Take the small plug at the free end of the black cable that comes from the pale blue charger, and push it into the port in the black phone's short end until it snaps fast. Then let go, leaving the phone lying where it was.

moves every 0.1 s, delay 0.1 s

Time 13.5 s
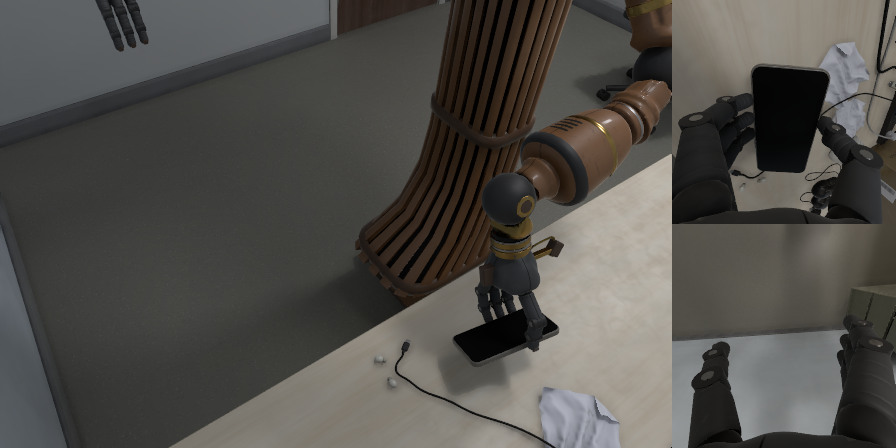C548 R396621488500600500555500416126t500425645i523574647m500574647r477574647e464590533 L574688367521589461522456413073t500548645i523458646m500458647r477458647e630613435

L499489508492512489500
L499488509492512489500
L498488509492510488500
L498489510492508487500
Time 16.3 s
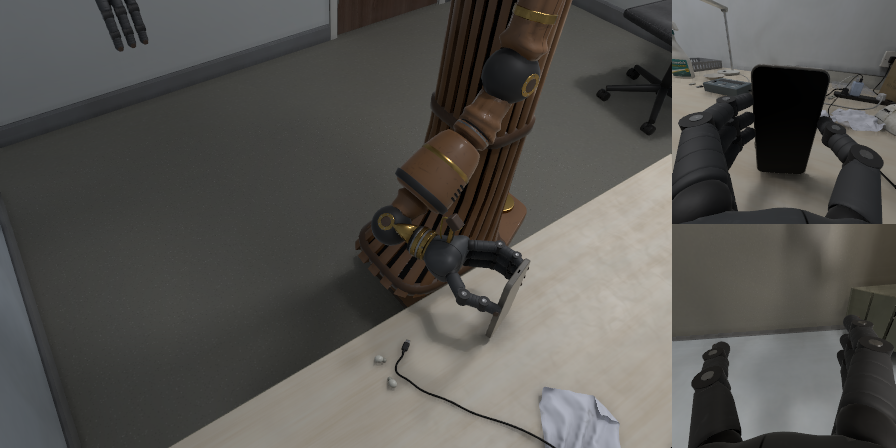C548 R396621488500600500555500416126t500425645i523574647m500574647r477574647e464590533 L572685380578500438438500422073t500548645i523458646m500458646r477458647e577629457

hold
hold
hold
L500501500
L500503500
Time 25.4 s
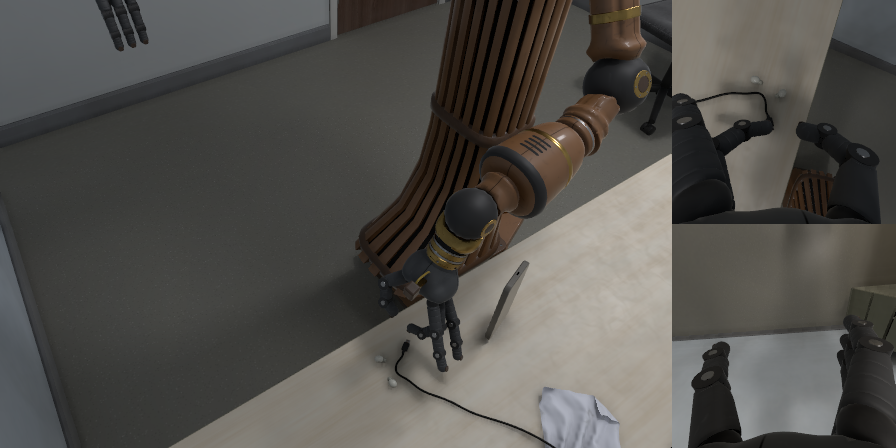C548 R396621488500600500555500416126t500425645i523574647m500574647r477574647e464590533 L528695368469592477424491564024t500522629i523401633m500480631r477397629e611621436

L504511497509490487500
L503511497509490488500
L502510498509490488500
L502509498509490488500
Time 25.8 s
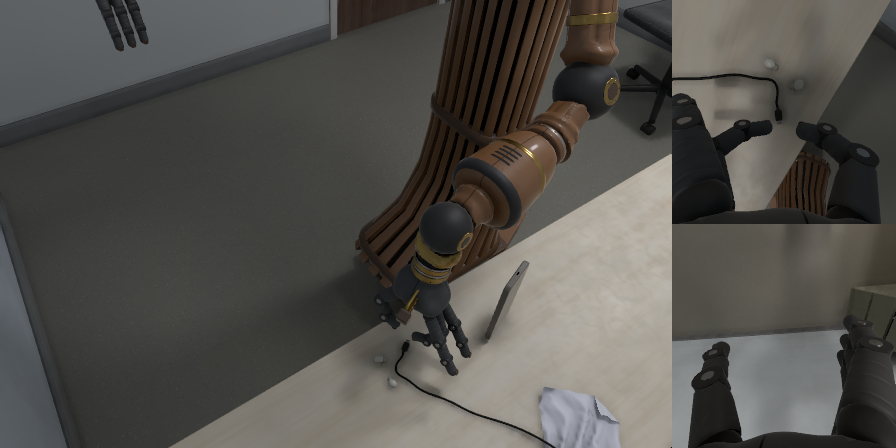C548 R396621488500600500555500416126t500425645i523574647m500574647r477574647e464590533 L529700367488598486415497553024t500522629i523401633m500480631r477397629e597621433

L502508499509491489500
L502505499508492491500
L501503500506494493500
L500502500503497496500
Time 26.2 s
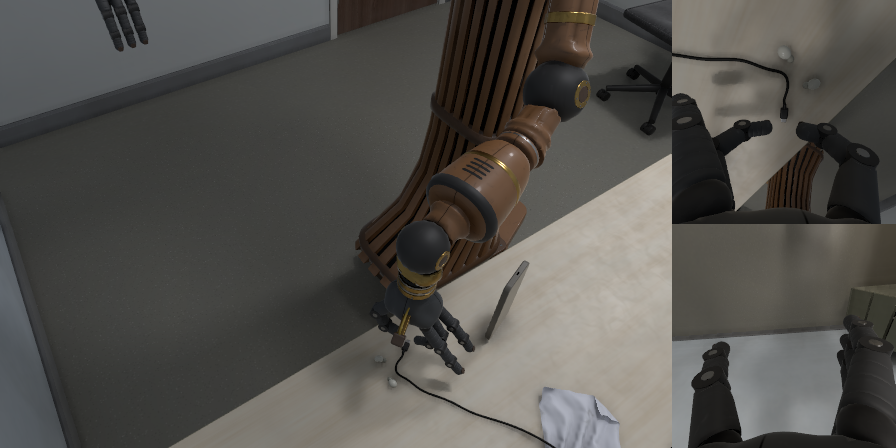C548 R396621488500600500555500416126t500425645i523574647m500574647r477574647e464590533 L530702366502600497409503542024t500522629i523401633m500480631r477397629e585619429

L500500500501499499500
hold
hold
L501503500
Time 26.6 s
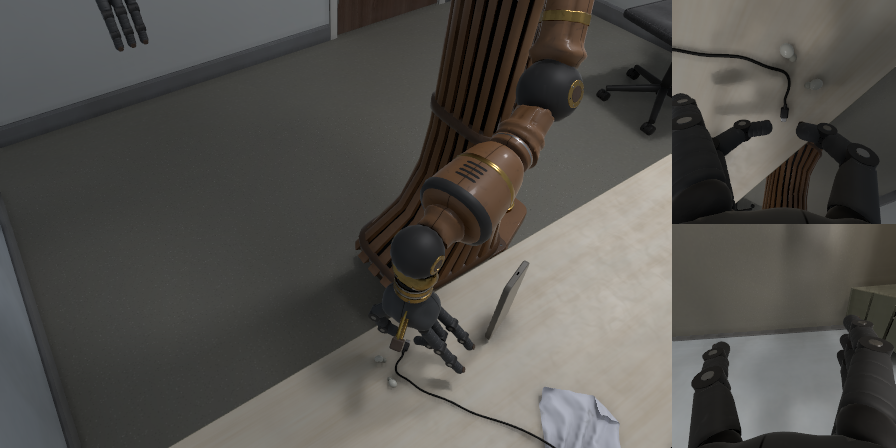C548 R396621488500600500555500416126t500425645i523574647m500574647r477574647e464590533 L530702366503600498409504541024t500522629i523401633m500480631r477397629e583618428

L501507499
L500510499
L500512499
L500510499
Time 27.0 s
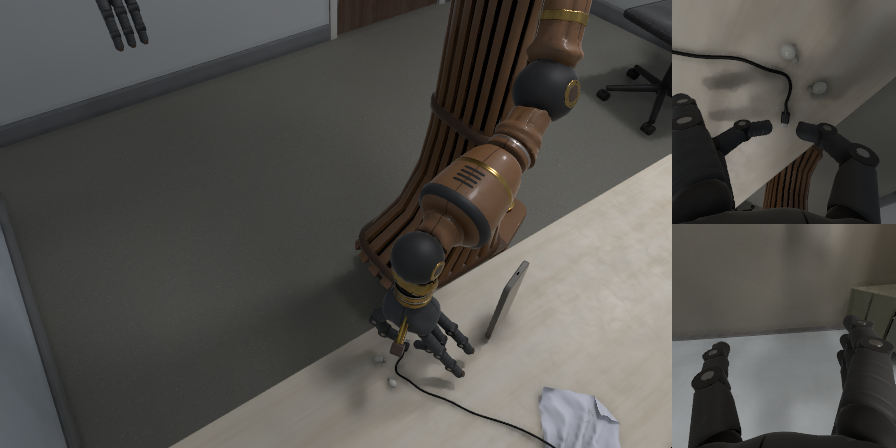C548 R396621488500600500555500416126t500425645i523574647m500574647r477574647e464590533 L531708366503600498409504541024t500522629i523401633m500480631r477397629e581618428

L500507499500500500500
L500504500
hold
hold
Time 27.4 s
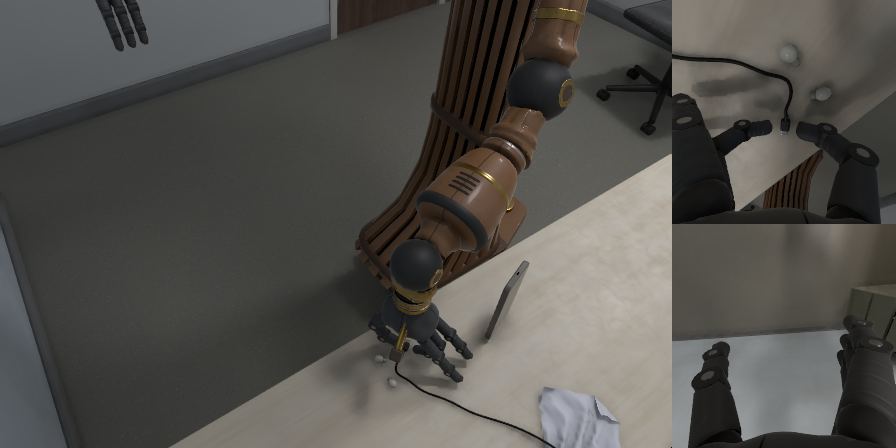C548 R396621488500600500555500416126t500425645i523574647m500574647r477574647e464590533 L530709366503600498409504541024t500522629i523401633m500480631r477397629e579617427

hold
L501501500
L501502500
L500502500
L500503500
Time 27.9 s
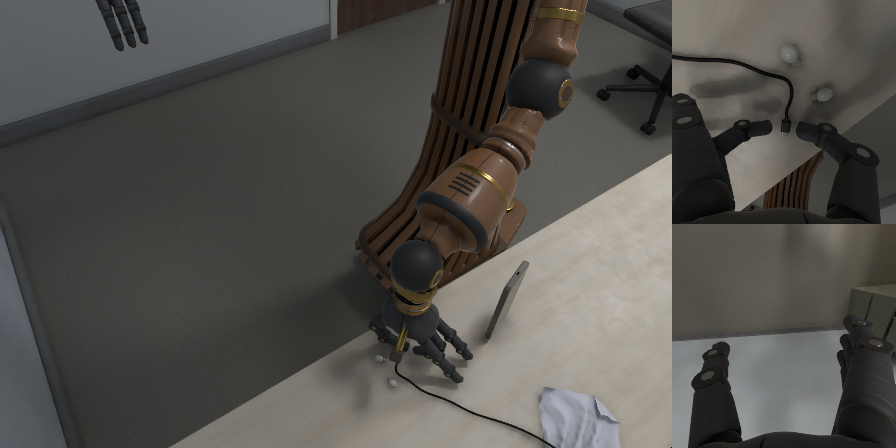C548 R396621488500600500555500416126t500425645i523574647m500574647r477574647e464590533 L531710366503600498409504541024t500522629i523401633m500480631r477397629e579617427

L500503500
L500503500
L500503500
L500503501
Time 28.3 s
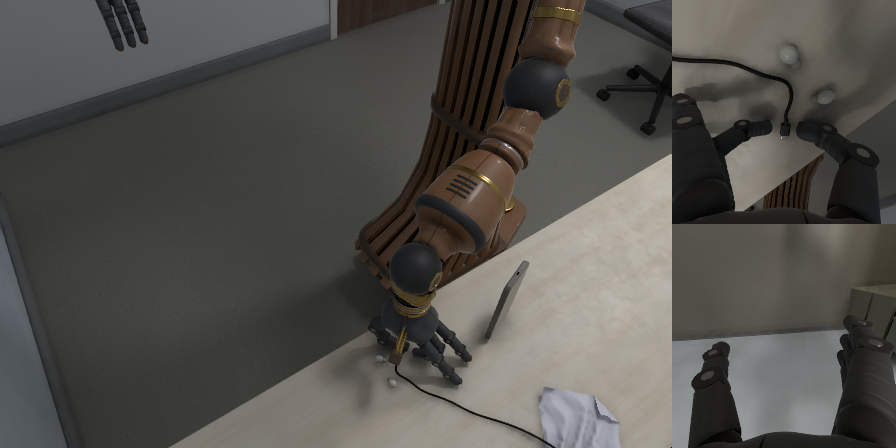C548 R396621488500600500555500416126t500425645i523574647m500574647r477574647e464590533 L530711365503600498409504541024t500522629i523401633m500480631r477397629e577617427

L501503501
L501503501
L501505500t500500501
L501506500
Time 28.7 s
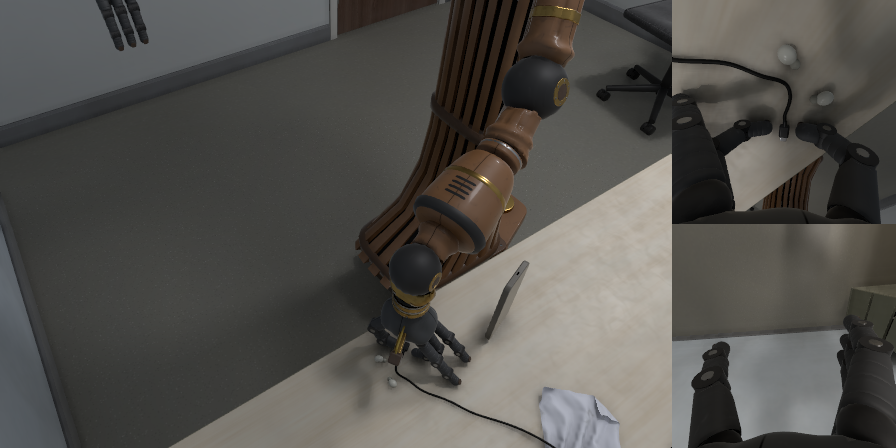C548 R396620488500600500555500416126t500425645i523574647m500574647r477574647e464590533 L530712366503600498409503541023t500521628i523401633m500480630r477397629e577616427

L501499500
hold
Lt500501502
Lt500501501
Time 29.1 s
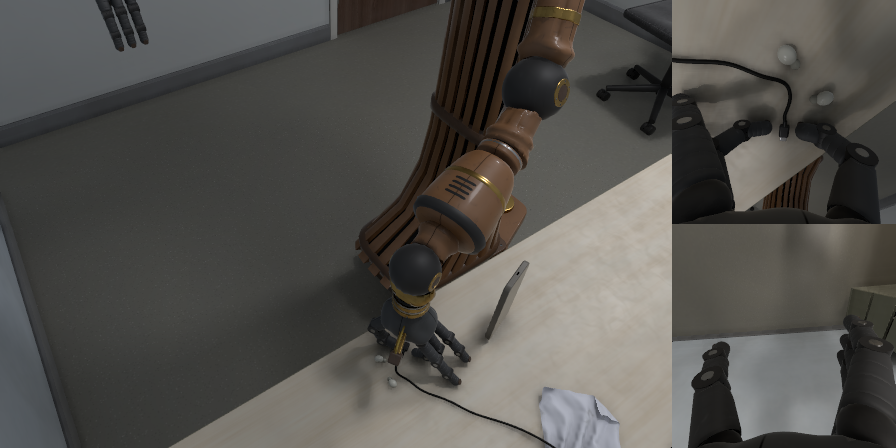C548 R396621488500600500555500416126t500425645i523574647m500574647r477574647e464590533 L530712365503600498409503541024t500521628i523401633m500480631r477397629e577617427

hold
hold
L501501500t500496500m500505500
hold
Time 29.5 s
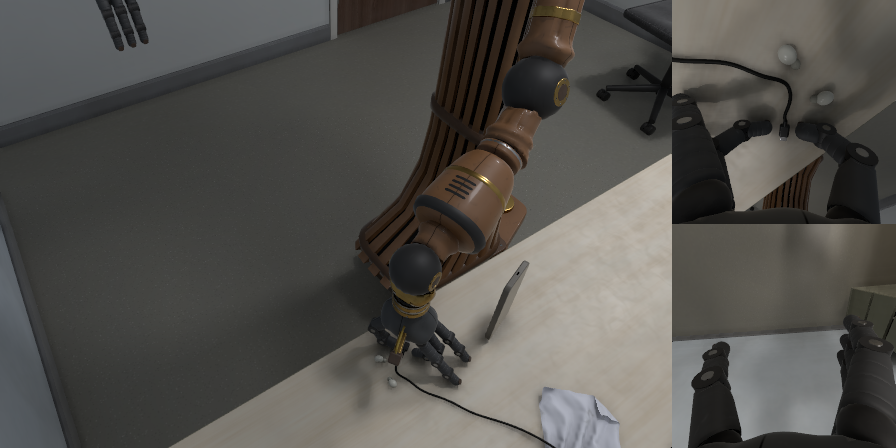C548 R396621488500600500555500416126t500425645i523574647m500574647r477574647e464590533 L530712366503600498409504541023t500521629i523401633m500481631r477397629e577617427

Lt500496500m500505500
Lt500497500m500505500
Lt500497500m500505500
Lm500505500
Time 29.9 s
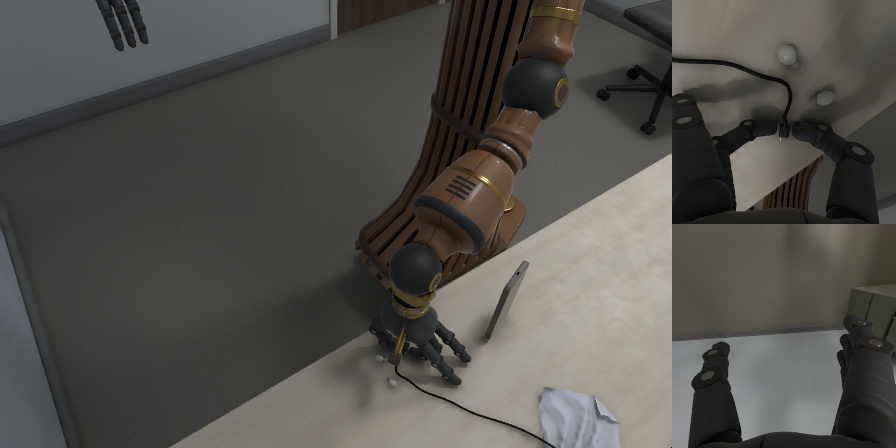C548 R396621488500600500555500416126t500425645i523574647m500574647r477574647e464590533 L530712366503600498409504541011t500517628i523401633m500488631r477397629e577617427

Lt500497501m500505500
Lt500497501m500505500
Lt500501500i500496497m500502499r500500501
Lt500499499i500499499m500504497r500503503
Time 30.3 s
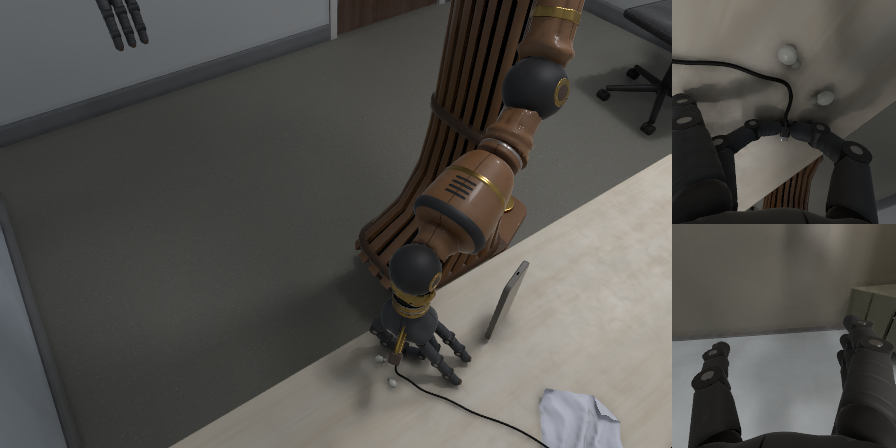C548 R396621488500600500555500416126t500425645i523574647m500574647r477574647e464590533 L530712365503600498409504541008t500515629i523401632m500490632r477397629e577617427

Lt500498498i500503502m500505496r500506505
Lt500496498i500506505m500506497r500506505
Li500506505m500505498r500506505
Lt500497499i500506505r500506505
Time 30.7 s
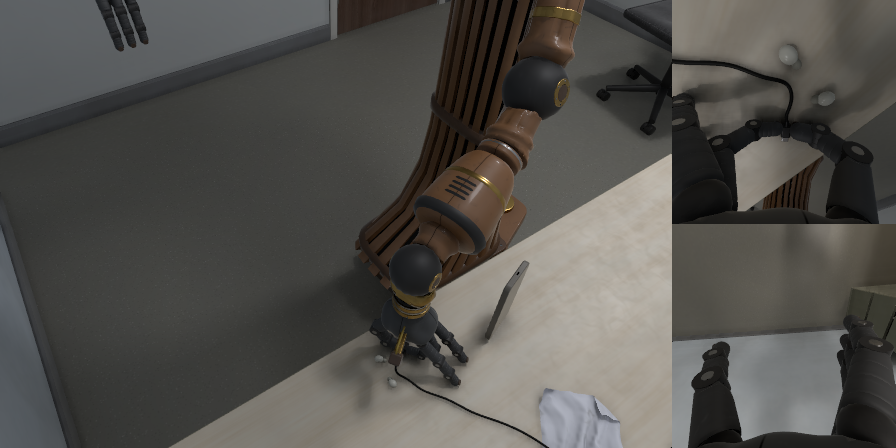C548 R396621488500600500555500416126t500425645i523574647m500574647r477574647e464590533 L531712365503600498409504541007t500515628i523404635m500491630r477403634e577617427

Li500505503r500507505
Li500504503
Lr500506504
Li500505504r500507504
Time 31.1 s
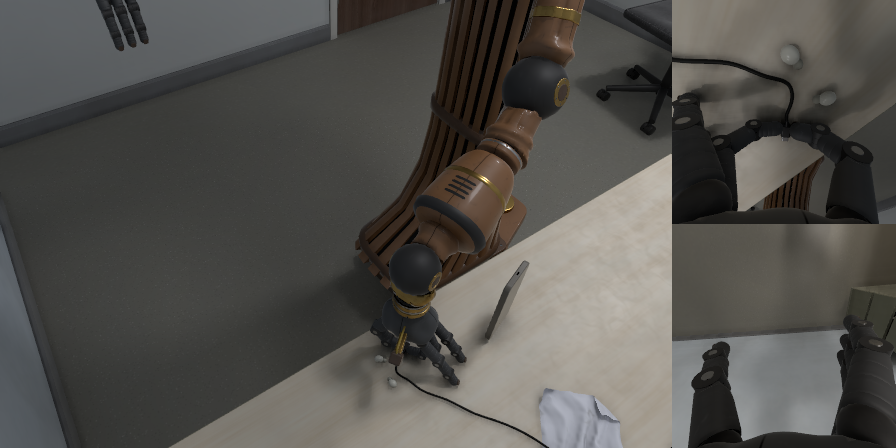C548 R396621488500600500555500416126t500425645i523574647m500574647r477574647e464590533 L531712365504600498409505541007t500515628i523406636m500491630r477407637e577617427

Li500503502
Li500501500r500505503
L499501501i500498498r500502502
Li500499499r500500501
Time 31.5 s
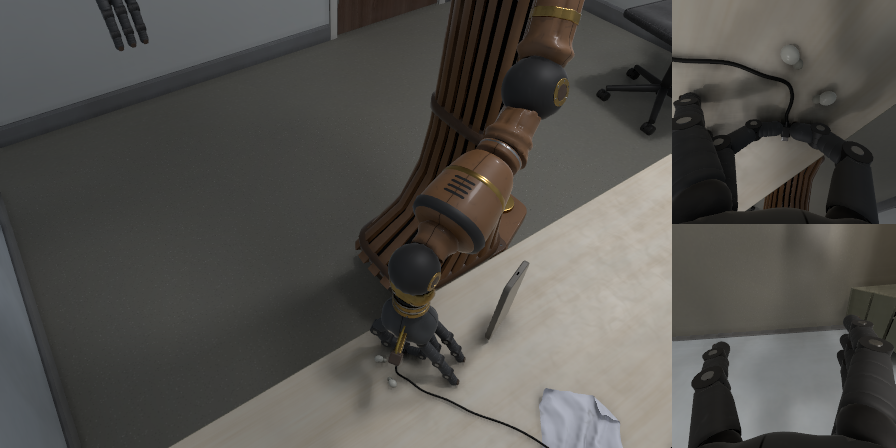C548 R396621488500600500555500416126t500425645i523574647m500574647r477574647e464590533 L531712365504600498409505541007t500515628i523406636m500491630r477408637e577617427

Li500501500r500499500
Li500501500r500498498
Lr500496497
Li500499500
L500499500
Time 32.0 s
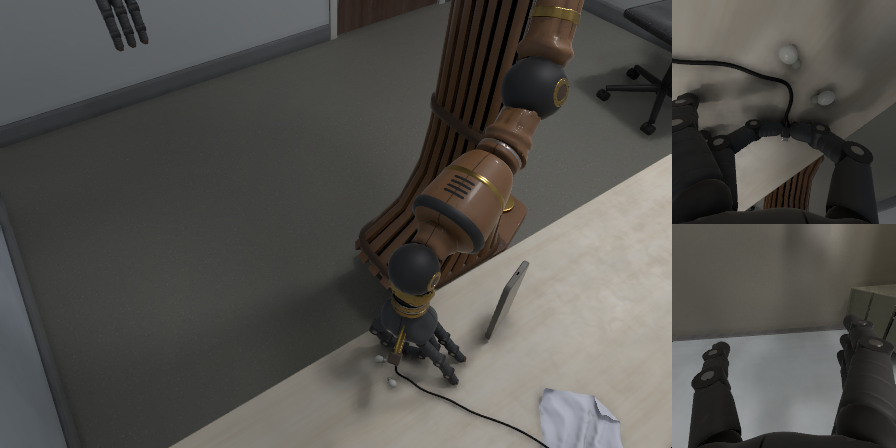C548 R396621488500600500555500416126t500425645i523574647m500574647r477574647e464590533 L531712366504600498409505541007t500515628i523406635m500491630r477405636e577617427

L501495500
L500491500
L500490500
L500490500i500499499
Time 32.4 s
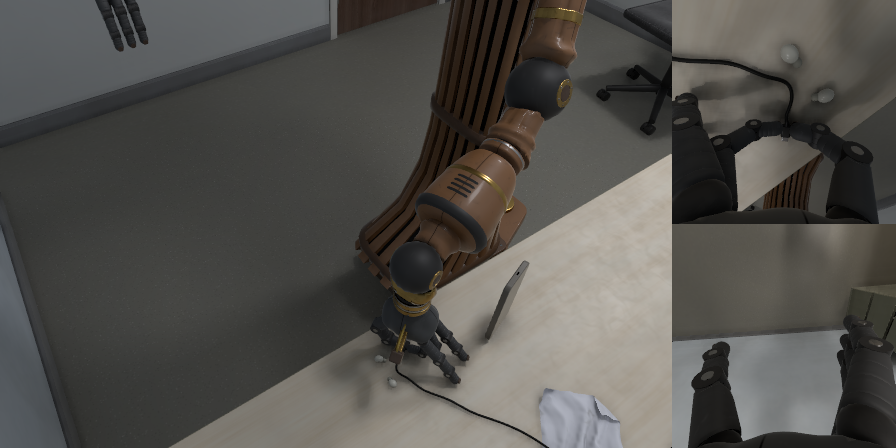C548 R396621488500600500555500416126t500425645i523574647m500574647r477574647e464590533 L531709366503600498409504541007t500515628i523405636m500491630r477403634e580617427

L500490500
L500493501
L500497500t500496499i500501500
L500499500
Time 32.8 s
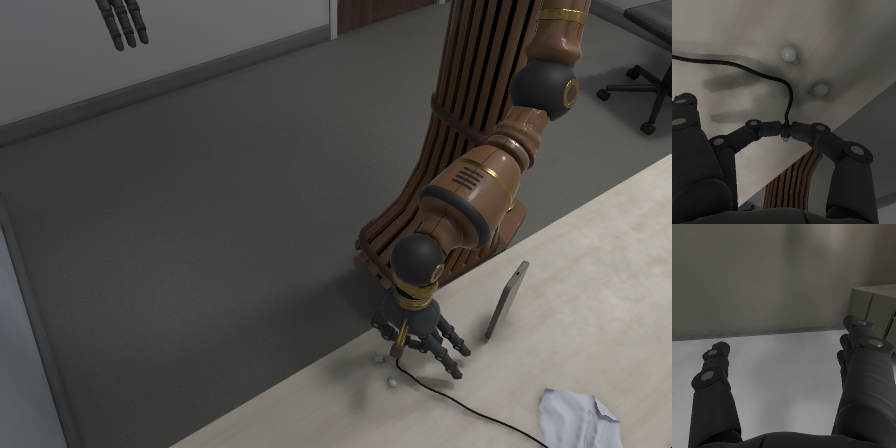C548 R396621488500600500555500416126t500425645i523574647m500574647r477574647e464590533 L531706366503600498409504541006t500515628i523405635m500491631r477402634e581618428

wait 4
Li500499500r500499499
hold
hold
Li500492493r500495496
Lr500495496
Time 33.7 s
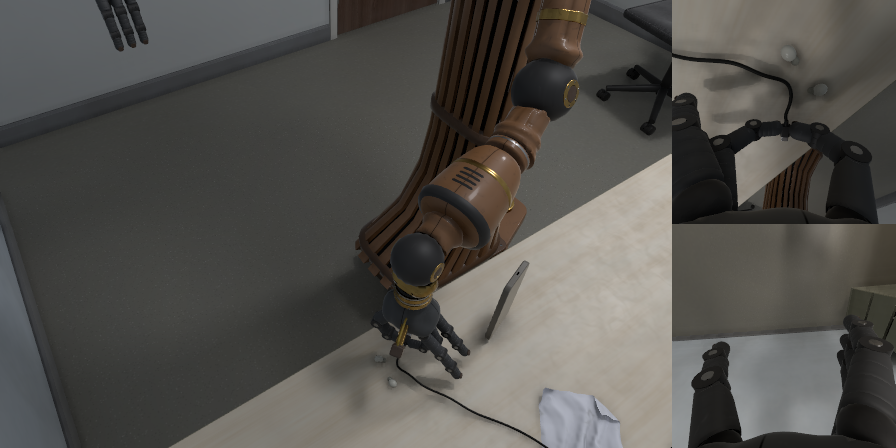C548 R396621488500600500555500416126t500425645i523574647m500574647r477574647e464590533 L531706366503600498409504541006t500515629i523403634m500491631r477403634e581618428

hold
Lr500496496
Lr500496496
Lr500497497
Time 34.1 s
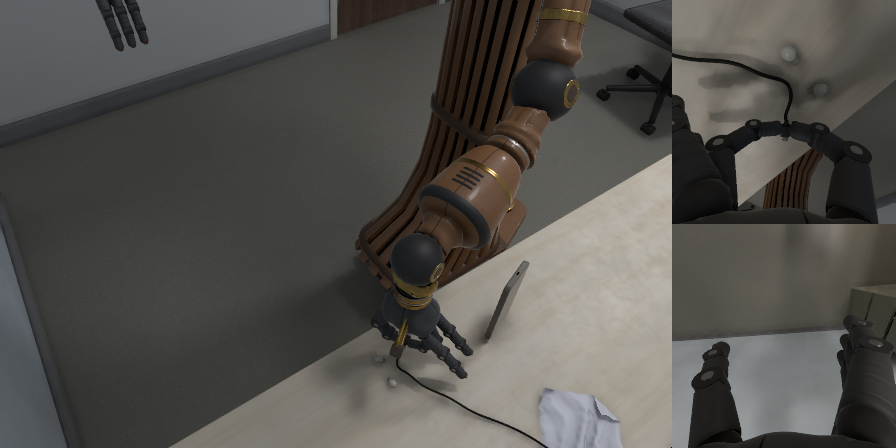C548 R396621488500600500555500416126t500425645i523574647m500574647r477574647e464590533 L531706366503600498409504541006t500515629i523397628m500491631r477398630e581618428

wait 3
Lt500495498i500502502m500508496r500503503
Lt500490494i500504504m500515490r500506505
Lt500486492i500506505m500521485r500506505
Li500506505r500506505
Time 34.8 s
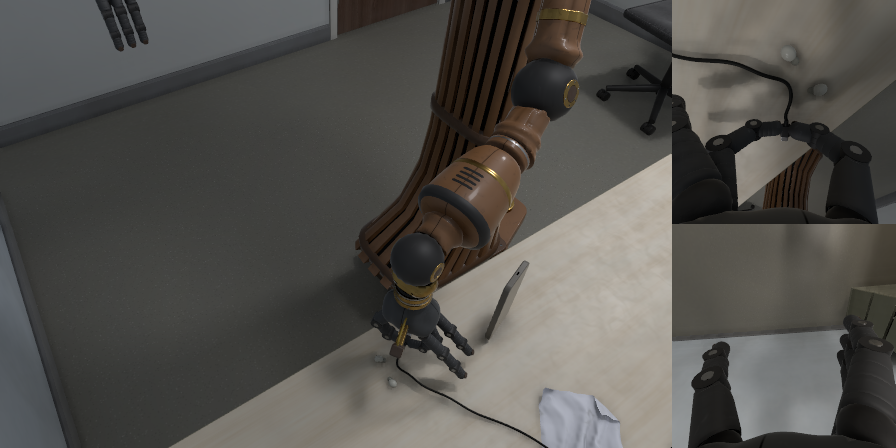C548 R396621488500600500555500416126t500425645i523574647m500574647r477574647e464590533 L531706366503600498409504541006t500514629i523399630m500491631r477400632e581618428

Li500506505r500506505
Lt500486491i500506505r500506505
Li500507505m500522484r500507505
Li500507505r500507504
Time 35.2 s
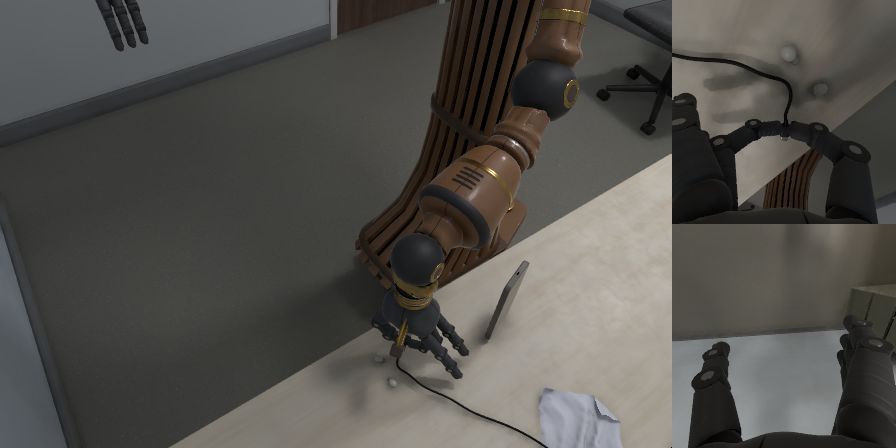C548 R396621488500600500555500416126t500425645i523574647m500574647r477574647e464590533 L531706366503600498409504541005t500514629i523406636m500491631r477407637e581618428

L500498500i500507504r500504503
L500491500i500507504r500505503
L501483500
L501480500497503503500i500506503r500502501
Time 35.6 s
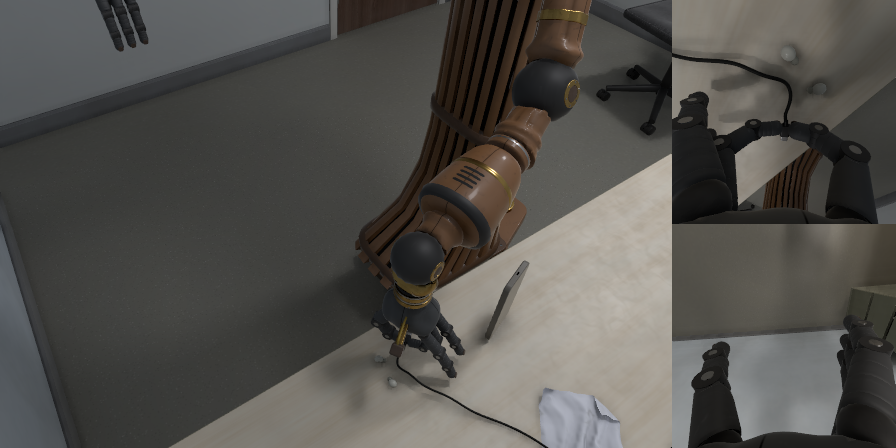C548 R396621488500600500555500416126t500425645i523574647m500574647r477574647e464590533 L530703366503600498409504541005t500514629i523415642m500491631r477413641e583618428

L500481500494507506500r500502501
L499485500492510508500i500505502r500502501
L499488499491511509500
L499490499490512510500
